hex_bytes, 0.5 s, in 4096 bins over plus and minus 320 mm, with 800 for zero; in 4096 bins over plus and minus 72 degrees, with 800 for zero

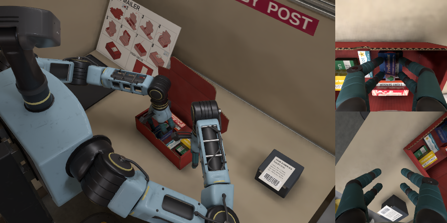R 100 953 630, 0 100 0, -2 0 100, 40, tips 18 -28 131, 19 28 131, -19 28 131, -19 -28 131. L -30 1070 842, 0 100 0, -65 0 76, 30, tips 19 23 130, 19 -23 131, -19 -23 131, -19 23 131. Base. Camera 1919, 0 76 65, 100 0 0

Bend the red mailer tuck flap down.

7A58A773876C94F91EAA08008088008007F98008007F88018008078007FE80966C8068057EABA9800800800800800800800800800800800800800800800
